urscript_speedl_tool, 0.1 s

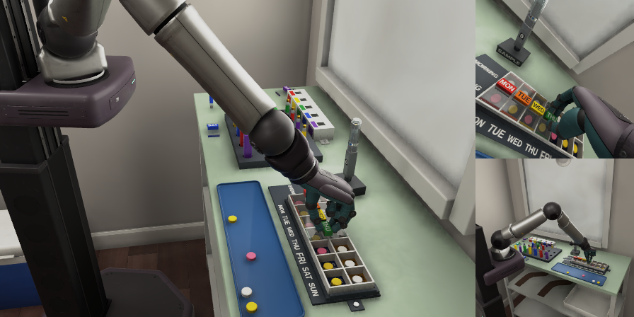R 169 523 625, 3 99 -10, 99 -1 14, 12, tips 15 33 125, 24 60 126, 6 60 125, -10 42 58, -22 41 52. Base. Camera 571, 0 51 86, 100 1 0

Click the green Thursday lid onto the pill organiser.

speedl(in_tool([-0.001, 0.006, 0.040, 0.00, 0.00, 0.00]), a=5)
rq_move(255)
set_thumb([-0.002, -0.011, 0.000])
set_index([-0.002, 0.015, 0.003])
set_middle([0.000, 0.000, 0.000])
set_ring([0.003, -0.005, 0.013])
set_little([0.000, -0.010, 0.010])
set_base([0.000, 0.000, 0.00])
